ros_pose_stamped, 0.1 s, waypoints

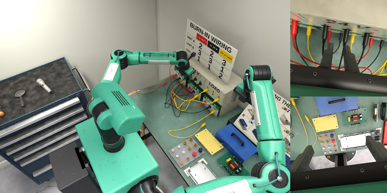R 643 -94 1217, 0 0 -100, 0 -100 0, 110. L 726 379 1003, 38 0 -93, 0 -100 0, 22. Base. Camera 1 -417 2004, 29 60 -75, 86 -50 -7
right_pose: {position: {x: 0.6433, y: -0.0942, z: 1.2167}, orientation: {x: 1.000, y: 0.000, z: -0.001, w: 0.001}}
right_gripper: {position: 0.1100}
left_pose: {position: {x: 0.7256, y: 0.3789, z: 1.0029}, orientation: {x: -0.981, y: -0.002, z: -0.192, w: 0.002}}
left_gripper: {position: 0.0217}
base: {forward: 0.0000, left: 0.0000, turn_left: 0.000}

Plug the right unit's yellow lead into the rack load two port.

right_pose: {position: {x: 0.6444, y: -0.0954, z: 1.2161}, orientation: {x: 1.000, y: 0.000, z: 0.000, w: 0.001}}
left_pose: {position: {x: 0.7042, y: 0.3220, z: 1.0029}, orientation: {x: -0.987, y: -0.002, z: -0.158, w: 0.003}}
base: {forward: 0.0003, left: 0.0000, turn_left: -0.001}
